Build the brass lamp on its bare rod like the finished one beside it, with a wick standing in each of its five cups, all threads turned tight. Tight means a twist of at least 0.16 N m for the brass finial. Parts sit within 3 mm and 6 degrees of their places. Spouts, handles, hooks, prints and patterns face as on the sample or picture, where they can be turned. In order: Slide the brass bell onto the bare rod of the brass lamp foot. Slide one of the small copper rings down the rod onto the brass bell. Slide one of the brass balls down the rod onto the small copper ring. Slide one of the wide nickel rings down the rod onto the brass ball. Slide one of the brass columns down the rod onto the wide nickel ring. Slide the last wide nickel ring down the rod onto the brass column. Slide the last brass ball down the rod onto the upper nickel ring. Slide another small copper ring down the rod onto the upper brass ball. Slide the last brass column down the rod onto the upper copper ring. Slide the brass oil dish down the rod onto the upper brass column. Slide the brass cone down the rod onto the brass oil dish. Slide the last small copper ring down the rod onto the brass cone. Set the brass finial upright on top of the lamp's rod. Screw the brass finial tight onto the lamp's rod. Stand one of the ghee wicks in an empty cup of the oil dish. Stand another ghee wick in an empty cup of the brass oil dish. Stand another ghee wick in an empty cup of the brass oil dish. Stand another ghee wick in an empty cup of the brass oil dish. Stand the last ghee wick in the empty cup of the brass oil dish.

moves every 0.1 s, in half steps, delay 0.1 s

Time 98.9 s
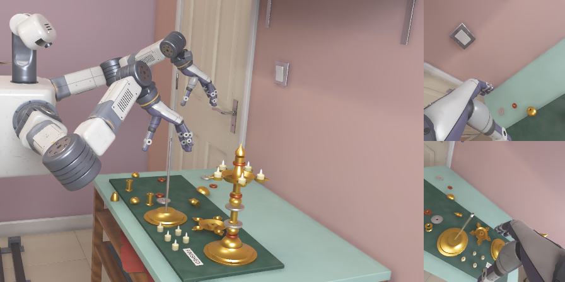C514 R474597597500600500591500541096t515488623i521606624m504606625r487607622l472604602e431588517 L494582697500600500409500459096t515512623i521394624m504394625r487393622l472396602e413566737

hold
R500498500 L500498500
R500490500e500490500 L500490500e500490500
R500478500e498478500 L500478500e500478500
R500468500e498466500 L500468500e500468500
R500462500e502462500 L498462500e500462500
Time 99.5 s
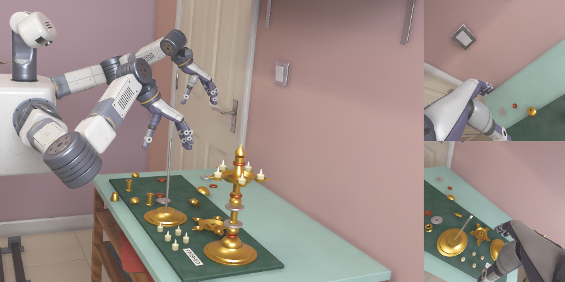C514 R474595597500600500591500541096t515488623i521606624m504606625r487607622l472604602e431586517 L494579697500600500409500459096t515512623i521394624m504394625r487393622l472396602e413564737

R500452500e508464503 L500452500e500456498
R500448500e513464506 L500448500e501452496
R500454500e508462503 L500454500e500456498
R500458500e502460500 L500458500e500460500
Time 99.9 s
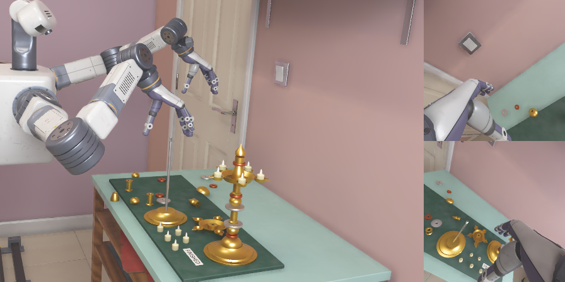C514 R474585597500600500591500541096t515488623i521606624m504606625r487607622l472604602e432579518 L494569697500600500409500459096t515512623i521394624m504394625r487393622l472396602e413554736

R500460500e500460500 L500460500e500460500
R500462500e498460500 L500462500e500460500
R500464500e496460497 L500464500e500462502
R500460500e498458500 L500460500e500460502
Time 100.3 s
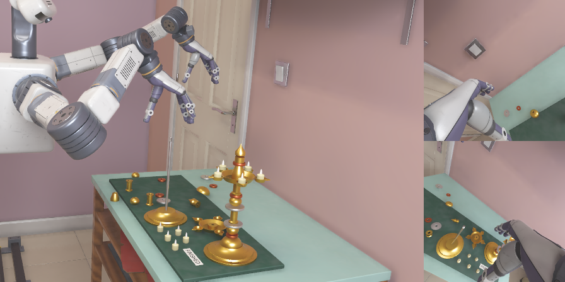C514 R474576597500600500591500541096t515488623i521606624m504606625r487607622l472604602e432570518 L494561696500600500409500459096t515512623i521394624m504394625r487393622l472396602e413546736

R500456500e500456500 L500456500e500456500
R500456500e500456500 L500454500e500456500
R500456500e498454500 L500456500e500456500
R500456500e500454500 L500456500e500456500
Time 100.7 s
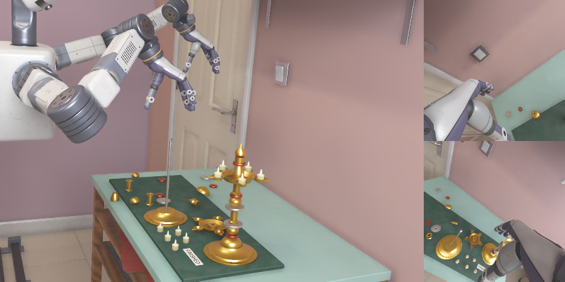C514 R474566597500600500591500541096t515488623i521606624m504606625r487607622l472604602e432558518 L494550697500600500409500459096t515512623i521394624m504394625r487393622l472396602e413534736

R500456500e500456500 L500458500e500456500
R500460500e500458500 L500458500e500458500
R500460500e498456500 L500458500e500458500
R500458500e500458500 L500458500e500458500
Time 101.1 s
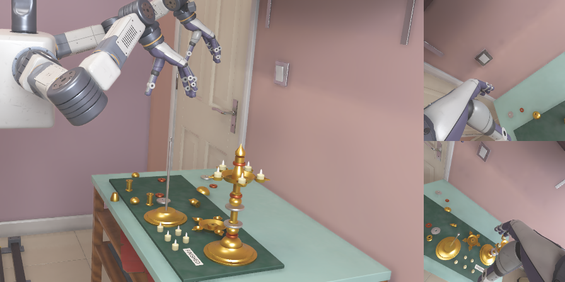C514 R474558597500600500591500541096t515488623i521606624m504606625r487607622l472604602e432551518 L494542696500600500409500459096t515512623i521394624m504394625r487393622l472396602e413527736

R500458500e500458500 L500460500e500460500
R500458500e500458500 L500458500e500458500
R500460500e500458500 L500460500e500458500
R500462500e498458500 L500460500e500460500
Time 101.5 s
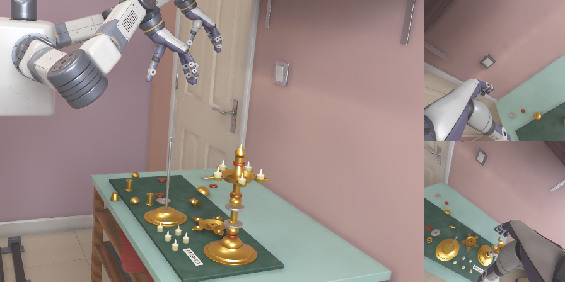C514 R474547597500600500591500541096t515488623i521606624m504606625r487607622l472604602e432540518 L494532696500600500409500459096t515512623i521394624m504394625r487393622l472396602e413516736

R500466500e492456497 L500466500e500464502
R500476500e487456492 L500476500e499470504
R500486500e491474494 L500488502e499484506
hold
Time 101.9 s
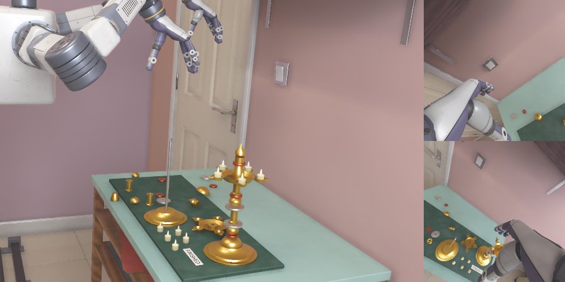C514 R474541597500600500591500541096t515488623i521606624m504606625r487607622l472604602e431533517 L494526696500600500409500459096t515512623i521394624m504394625r487393622l472396602e413510737

L502500500
hold
hold
hold
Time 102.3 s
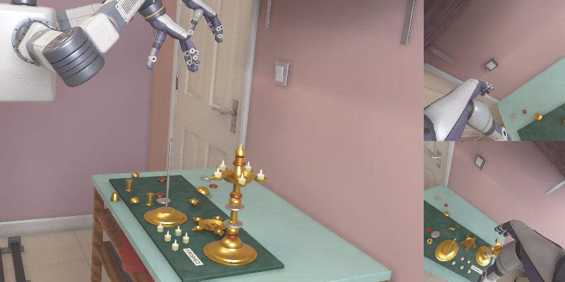C514 R475541597500600500591500541096t515488623i521606624m504606625r487607622l472604602e430532517 L494526697500600500409500459096t515512623i521394624m504394625r487393622l472396602e413510737

B500497500
B500487500
B500473500
B500459500
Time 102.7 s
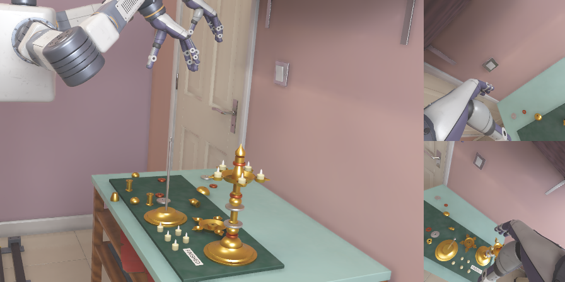C514 R475540595500600500591500541096t515488623i521606624m504606625r487607622l472604602e433532512 L494525695500600499409500459096t515512623i521394624m504394625r487393622l472396602e415510732

B500448500
B501442500
B501442500
B500447500
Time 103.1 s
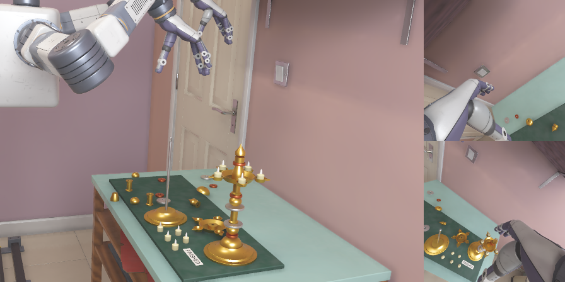C514 R484541576500600500591500541096t515488623i521606624m504606625r487607622l472604602e440532496 L503525675500600500409500459096t515512623i521394624m504394625r487393622l472396602e422510716

R497498508 B500456500
B500467500
B500482500
hold
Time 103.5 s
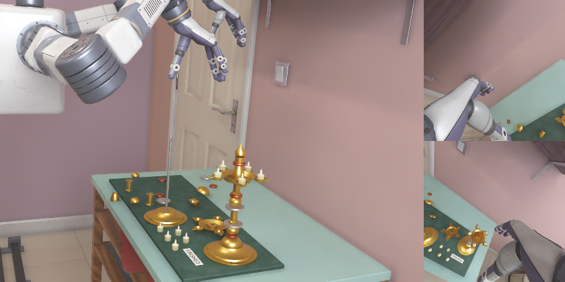C514 R493541557500600501591500541096t515488623i521606624m504606625r487607622l472604602e448532478 L512525656500600500409500459096t515512623i521394624m504394625r487393622l472396602e430510698

hold
hold
hold
hold
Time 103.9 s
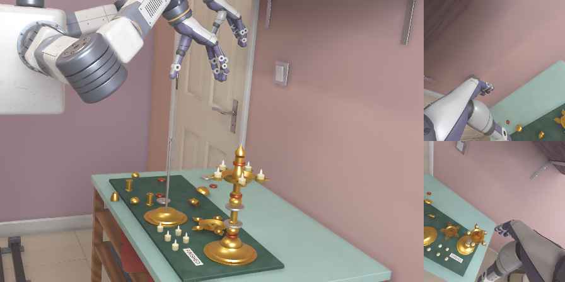C514 R492541558500600500591500541096t515488623i521606624m504606625r487607622l472604602e449532477 L512525657500600500409500459096t515512623i521394624m504394625r487393622l472396602e431510697

hold
hold
hold
hold
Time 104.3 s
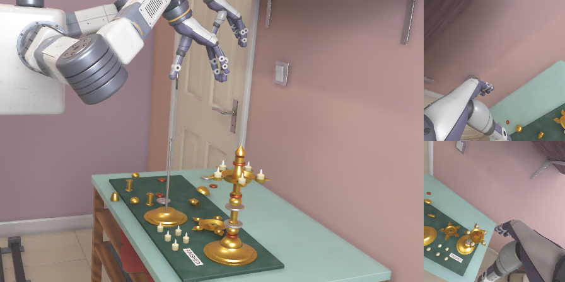C514 R493541556500600500591500541096t515488623i521606624m504606625r487607622l472604602e449532477 L512525656500600500409500459096t515512623i521394624m504394625r487393622l472396602e431510696

hold
L500500498i498500500m500512501r500507501l500501500
Li496500500m500543488r500533498l502518507
Li495500500m501559464r502562474l505549500
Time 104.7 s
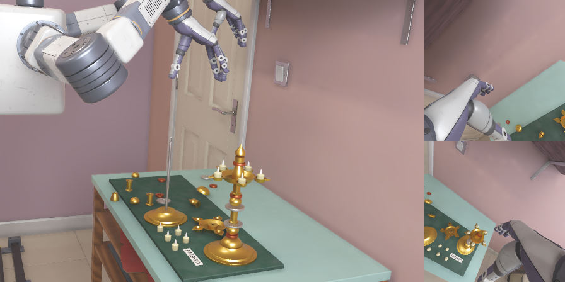C514 R493541557500600500591500541096t515488623i521606624m504606625r487607622l472604602e449532477 L512525657500600500409500459096t515512623i521394624m504396626r487394622l472396602e431510697

Lm502545454r502556453l507563475
Li498500500m502521464r503532451l505546452
Lm501505484l503518460
Lm501502493r500501490l501500479
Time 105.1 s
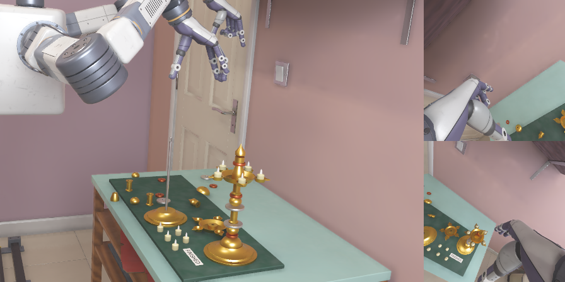C514 R493541557500600500591500541096t515488623i521606624m504606625r487607622l472604602e449532477 L512525656500600500409500459072t515512623i516396624m506455582r490459580l478461582e431510696

Lm500500496l501499496
L500506500t500490501i499510501m500500497r500499496l500499497
L499518504t500488501i499511501
L500540512500496500500t500486501i500513501
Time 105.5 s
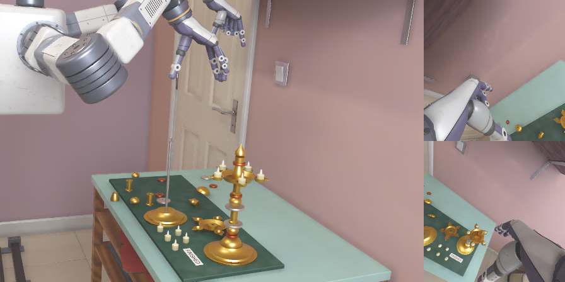C514 R493541557500600500591500541096t515488623i521606624m504606625r487607622l472604602e449532477 L512526656500600500409500459069t515510624i515397625m506456575r490460569l479462561e431510697

L500566520498492502500t500488500i500513500
L500588524498484502500t500494500i500502500
L501600527497476504500t500489500i500511500m500500498r500500499l501500499
L501606527495470503500t500496500i500504500m500500499r500501500l501500500e500548514
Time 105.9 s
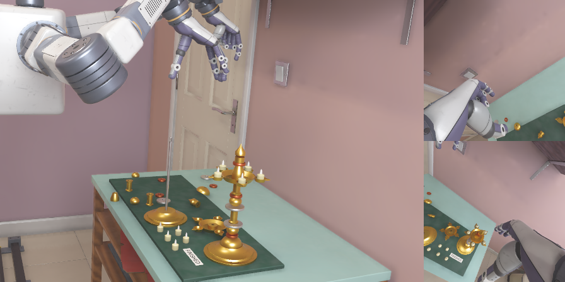C514 R493541557500600500591500541096t515488623i521606624m504606625r487607622l472604602e449532477 L512539660499600499412499453045t515494624i515413625m506456575r490459566l478461560e430518701

L499610528495466503500t500489500i501512500r500500499l501500499e498552514
Re500500500 L497608528495466503500t501474496i502525496m500500497r500500497l500500498e499552508
L499608528493466503500t499500500i500499500m500500501r500500501l500500501e499552506
L501608531493464503500t499507500r500500501l500500501
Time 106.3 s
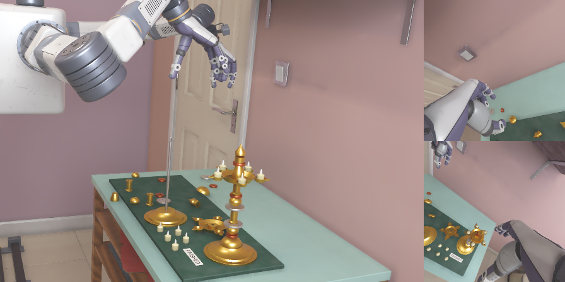C514 R493541557500600500591500541096t515488623i521606624m504606625r487607622l472604602e449532476 L511562665498600495425495434026t515482624i516426625m506456573r490460565l479461559e430529703

L501606529493466503500t500515501m500500502
L499608528495466503500m500500501
L497608528496466501500
L497606526494466501500e495554493
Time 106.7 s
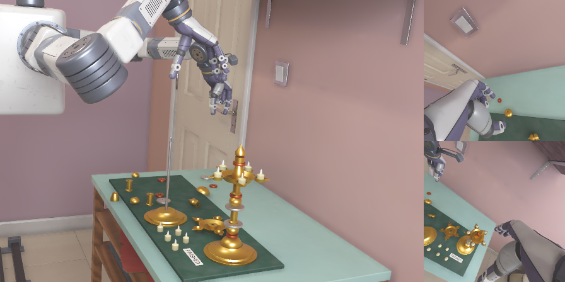C514 R493541557500600500591500541096t515488623i521606624m504606625r487607622l472604602e449532477 L511586672497599489445490417036t515488624i515418625m506457574r490460566l479461560e430541703

L499608528494466501500e496552489
L499608528494466499500e499550486
L499610528494466499500e497552481
L499606528494466499500e498552477
